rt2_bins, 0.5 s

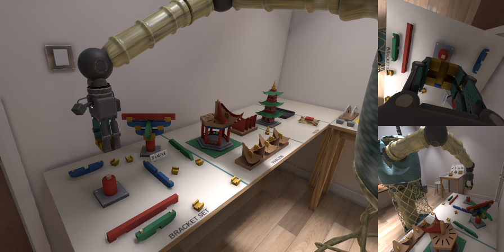R 777 -76 205, -1 0 -100, 91 -42 -1, 51. Camera 329 357 502, 35 -86 -38, -92 -38 3

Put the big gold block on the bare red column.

0 126 123 83 128 128 128 146
